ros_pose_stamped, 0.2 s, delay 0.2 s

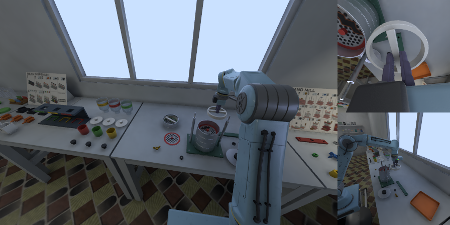R 610 -25 201, -1 1 -100, 100 -8 -1, 11. Camera 26 196 601, 79 10 -60, 12 -99 0
pose: {position: {x: 0.6104, y: -0.0248, z: 0.2007}, orientation: {x: -0.734, y: -0.679, z: 0.001, w: 0.006}}
gripper: {position: 0.0109}

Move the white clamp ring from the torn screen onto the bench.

pose: {position: {x: 0.6640, y: -0.0872, z: 0.1475}, orientation: {x: -0.726, y: -0.687, z: -0.003, w: 0.005}}
gripper: {position: 0.0000}
